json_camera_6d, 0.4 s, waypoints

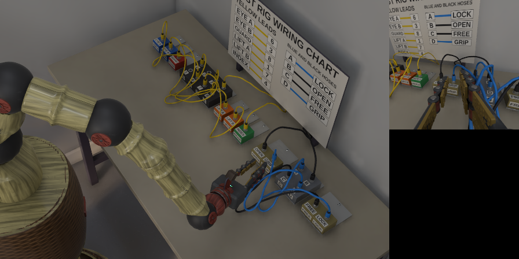R 189 116 1671, 61 -43 66, 78 48 -41, 25. Base. Camera 1502, 1 -63 -78
{"arm": {"position": [0.189, 0.116, 1.671], "rotation": [0.146, -0.766, -0.626, 0.776, 0.481, -0.408], "gripper": 0.025}, "base": [0.000, 0.000, 0.000]}

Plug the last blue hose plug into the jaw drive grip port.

{"arm": {"position": [0.124, 0.082, 1.636], "rotation": [0.333, -0.829, -0.450, 0.733, 0.528, -0.429], "gripper": 0.071}, "base": [0.000, 0.000, 0.000]}
